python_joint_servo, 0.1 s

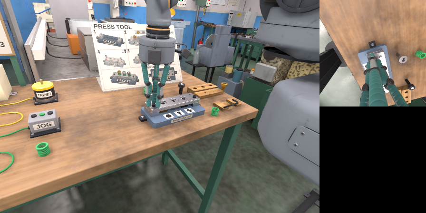R joints -46 37 38 124 -5 21 -114, 477 163 70, 0 0 -100, 89 45 0, 19. Torso joints 843. Camera 49 396 335, 74 -45 -50, -48 -87 7
arm.servo_j([-0.808, 0.653, 0.661, 2.159, -0.085, 0.367, -1.983])
arm.gripper.move(0.019)
torso.move(0.843)

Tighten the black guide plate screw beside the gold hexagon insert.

arm.servo_j([-0.718, 0.526, 0.650, 2.194, -0.073, 0.342, -2.470])
